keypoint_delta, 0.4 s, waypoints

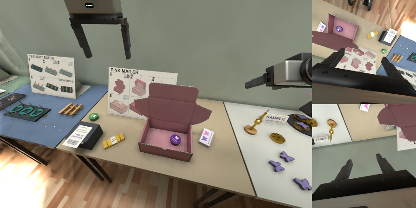R 333 188 302, 6 71 70, -100 1 8, 71. L -141 108 347, 0 100 0, -100 0 8, 110. Base. Head 5 41. Camera 552, 0 66 75, 100 0 0

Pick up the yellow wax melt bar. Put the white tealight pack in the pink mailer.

R501500500 L501500501 B456500475
